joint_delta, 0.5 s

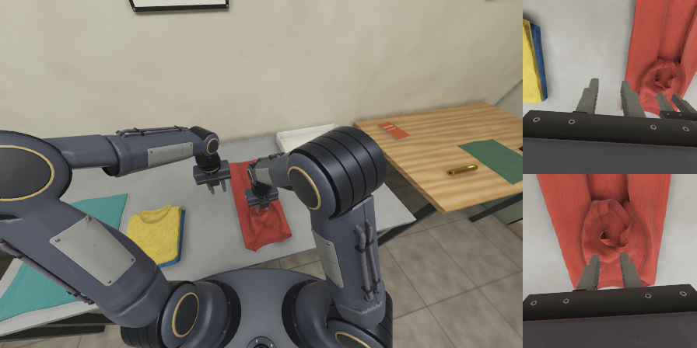R joints -57 46 -32 106 8 43 9, 391 -1 89, 0 -1 -100, 27 -96 1, 28. L joints -3 21 14 106 -27 63 47, 417 159 181, 0 0 -100, 26 -96 0, 31. Torso joints 498. Base. Head 0 50. Camera 50 1 708, 64 0 -77, 0 -100 0

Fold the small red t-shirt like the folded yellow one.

R502511508494507493504501 B500500500 E500499
